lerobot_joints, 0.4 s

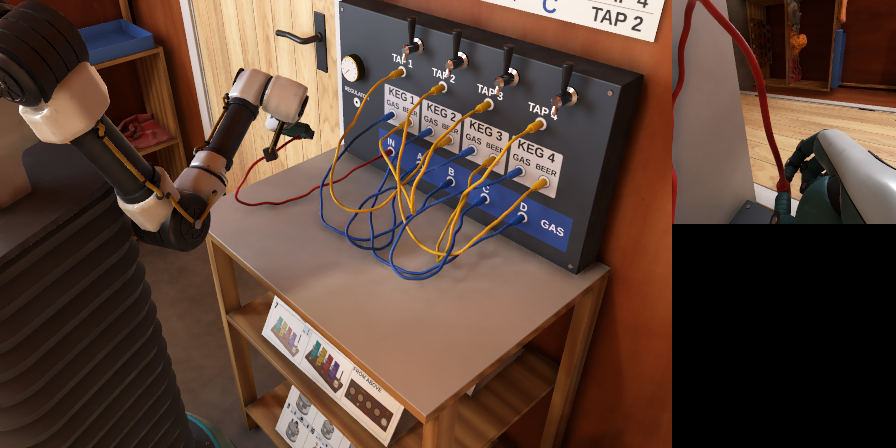R joints 17 6 101 31 -71 -94, 578 -217 131, 70 -23 -68, 20 97 -13, 2, tips 17 34 106, 19 58 109, 6 45 63, -10 43 56, -22 42 51. Torso joints 394. Base. Camera -467 -832 754, 72 38 -58, 44 -90 -4
{"j1.pos": 17.0, "j2.pos": 6.5, "j3.pos": 101.0, "j4.pos": 30.8, "j5.pos": -70.8, "j6.pos": -94.3, "grip.pos": 2, "thumb_x.pos": 16.5, "thumb_y.pos": 34.2, "thumb_z.pos": 106.5, "index_x.pos": 19.1, "index_y.pos": 58.1, "index_z.pos": 109.0, "middle_x.pos": 6.4, "middle_y.pos": 45.0, "middle_z.pos": 62.8, "ring_x.pos": -10.1, "ring_y.pos": 43.3, "ring_z.pos": 55.7, "little_x.pos": -21.8, "little_y.pos": 42.0, "little_z.pos": 50.7, "t1.pos": 394.3, "forward.pos": 0.0, "left.pos": 0.0, "turn_left.pos": 0.0}

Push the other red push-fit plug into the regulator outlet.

{"j1.pos": 35.6, "j2.pos": -0.9, "j3.pos": 74.7, "j4.pos": 7.0, "j5.pos": -64.2, "j6.pos": -92.9, "grip.pos": 0, "thumb_x.pos": 19.4, "thumb_y.pos": 51.2, "thumb_z.pos": 97.0, "index_x.pos": 22.0, "index_y.pos": 41.0, "index_z.pos": 97.5, "middle_x.pos": 6.4, "middle_y.pos": 45.1, "middle_z.pos": 62.3, "ring_x.pos": -10.1, "ring_y.pos": 43.0, "ring_z.pos": 55.7, "little_x.pos": -21.2, "little_y.pos": 41.2, "little_z.pos": 51.4, "t1.pos": 394.3, "forward.pos": 0.0, "left.pos": 0.0, "turn_left.pos": 0.0}
